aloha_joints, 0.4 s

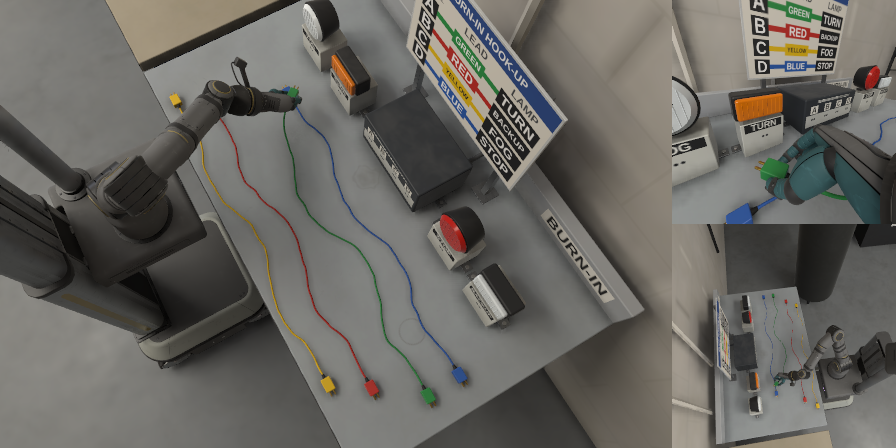R joints 75 34 95 132 70 -45 -21, 514 57 81, 53 43 -73, 62 -78 0, 9, tips 13 24 104, 13 55 105, 6 37 52. Torso joints 472. Base. Camera 262 -629 1255, 15 28 -95, 87 -49 0
[1.301, 0.593, 1.653, 2.310, 1.224, -0.790, -0.373, 0.11, 0.013, 0.024, 0.104, 0.013, 0.055, 0.105, 0.006, 0.037, 0.052, 0.472, 0.000, 0.000, 0.000]

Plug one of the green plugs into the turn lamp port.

[0.933, 0.555, 1.412, 2.146, 1.392, -1.119, -0.188, 0.00, 0.013, 0.032, 0.102, 0.014, 0.047, 0.103, 0.005, 0.038, 0.052, 0.471, 0.000, 0.000, -0.001]
